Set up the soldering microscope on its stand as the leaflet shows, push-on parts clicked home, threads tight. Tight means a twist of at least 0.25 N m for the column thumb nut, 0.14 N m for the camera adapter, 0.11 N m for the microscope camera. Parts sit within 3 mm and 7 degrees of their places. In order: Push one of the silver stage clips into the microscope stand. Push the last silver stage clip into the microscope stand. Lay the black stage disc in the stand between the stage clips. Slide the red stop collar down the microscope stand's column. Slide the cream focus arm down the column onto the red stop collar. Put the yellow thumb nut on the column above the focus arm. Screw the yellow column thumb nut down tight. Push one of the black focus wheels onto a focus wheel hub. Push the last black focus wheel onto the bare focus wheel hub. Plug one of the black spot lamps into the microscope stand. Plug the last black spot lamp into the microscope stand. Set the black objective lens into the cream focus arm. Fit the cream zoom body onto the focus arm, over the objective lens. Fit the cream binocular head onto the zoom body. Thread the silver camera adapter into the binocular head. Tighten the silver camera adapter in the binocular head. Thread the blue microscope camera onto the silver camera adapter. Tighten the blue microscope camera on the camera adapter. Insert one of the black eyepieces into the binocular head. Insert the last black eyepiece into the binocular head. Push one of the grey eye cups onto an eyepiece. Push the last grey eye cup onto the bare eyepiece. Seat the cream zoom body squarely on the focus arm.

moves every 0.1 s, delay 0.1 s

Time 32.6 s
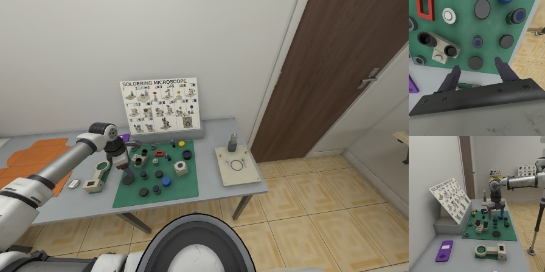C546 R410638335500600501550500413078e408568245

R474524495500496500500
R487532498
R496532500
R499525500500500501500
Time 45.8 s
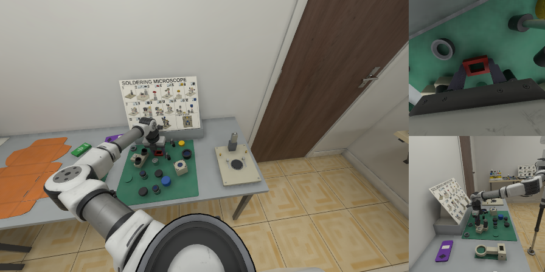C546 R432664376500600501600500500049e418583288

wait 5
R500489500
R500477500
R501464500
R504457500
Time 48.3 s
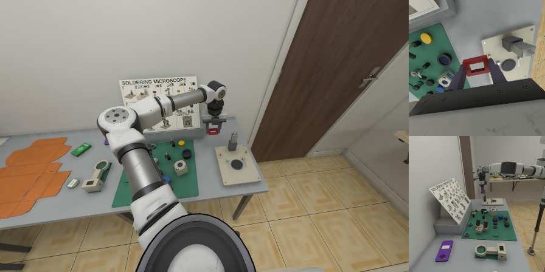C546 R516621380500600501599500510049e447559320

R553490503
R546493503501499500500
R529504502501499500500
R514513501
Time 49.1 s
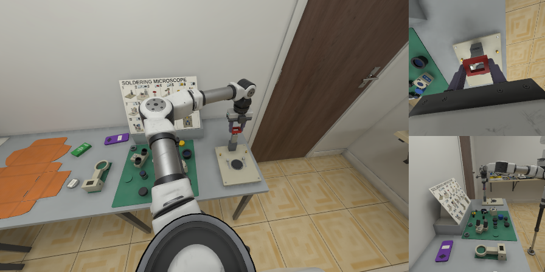C546 R542621381500600501599499513049e467558330

R500503500
R500506500
R501510500
R501512500
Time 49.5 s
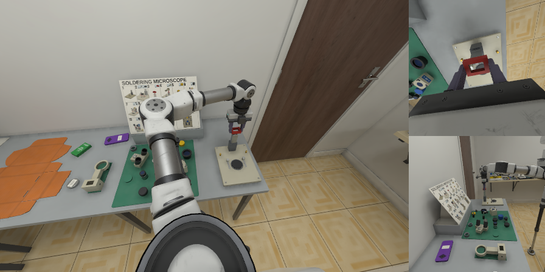C546 R542622381500600501599499513049e466559330

R500512500
R500510500
R500508500
R500509500
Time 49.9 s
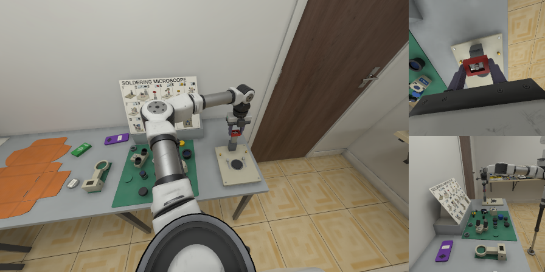C546 R542627381500600501599499513049e467561330

R500513500
R500517500
R500519500
R500518500
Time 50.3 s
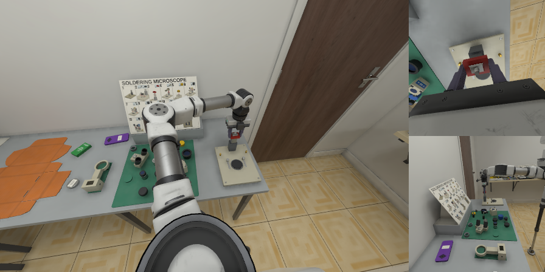C546 R542632381500600501599500513049e467564331

R500518500
R500517500
R500513500
R500509500
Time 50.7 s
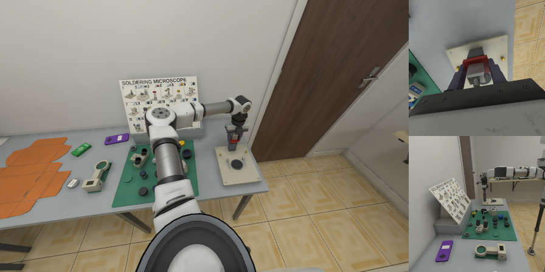C546 R543640381500600501599500513049e467568331

hold
hold
R500502500500500500513
hold
hold
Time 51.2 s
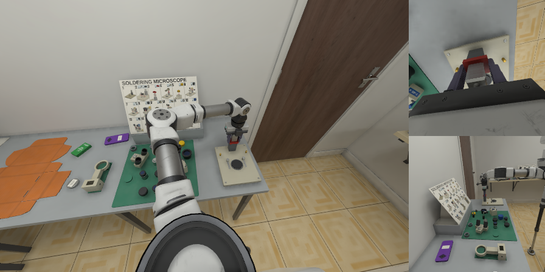C546 R543642381501600501599499513049e467569332

hold
hold
R500499500
hold
hold
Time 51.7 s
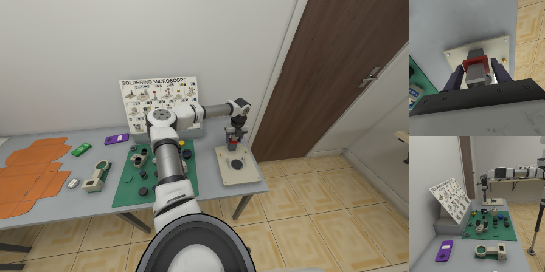C546 R543642381500600501599499513062e467569332

R500488500
R500475500
R500461500
R497452499500500500492
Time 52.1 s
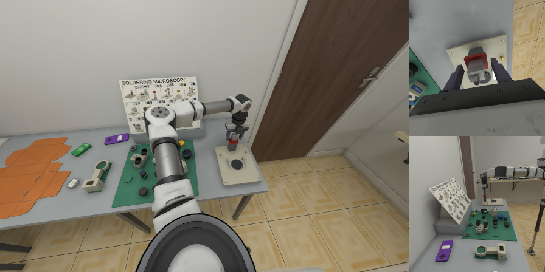C546 R542635381500600501599499513062e467566331

R484449496
R468454491
R452472487499499500500
R442491484
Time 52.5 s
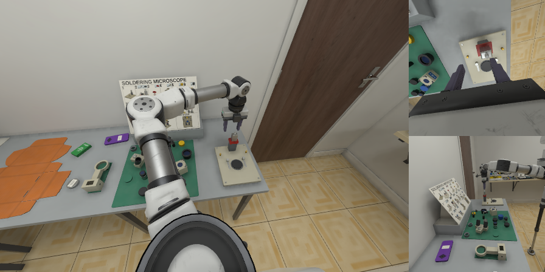C546 R534615379501600502599499513054e461556327

R437504482
R437509482
R437511482
R437511482e459509461
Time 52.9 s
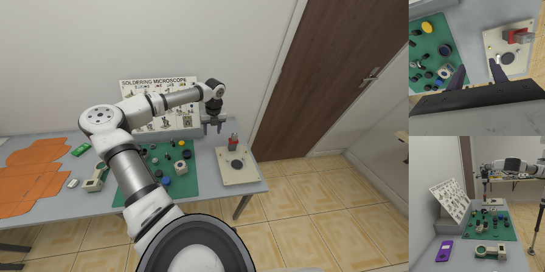C546 R507617371501600501599499513054e440554313

R437511482
R438511482
R438511482
R438511483
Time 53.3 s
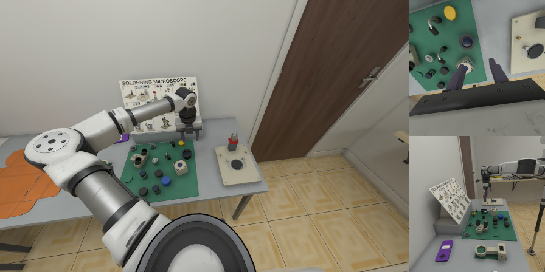C546 R480622364501600501599499513054e424558296

R438511483
R438511482
R437511482
R437511483
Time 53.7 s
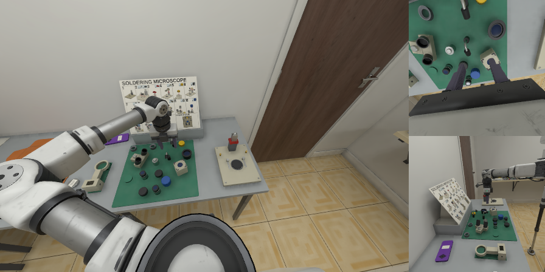C546 R454626357501600501599499513054e414560277

R438511483
R438510483
R437510483
R437511483e496510476
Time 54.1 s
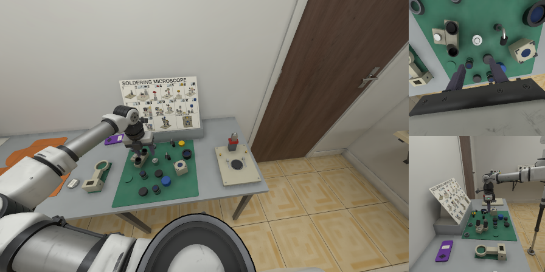C546 R427631349500600501599499513054e410563261

R437511483e497511480
R438510483e498509482
R438510483e498510488
R437511483
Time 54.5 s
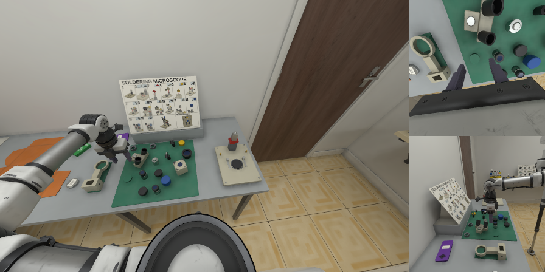C546 R400634342500600501599500514054e408567252

R437511483
R438511483
R443510485
R452511488
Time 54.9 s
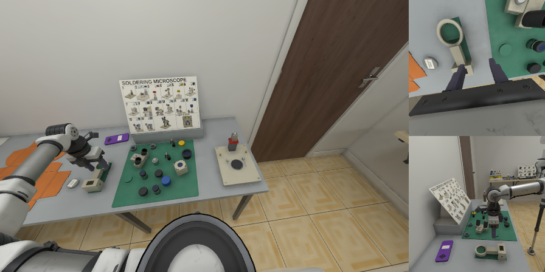C546 R374640334501600501599499514054e408572250

R469515492
R486518497
R496513500
hold
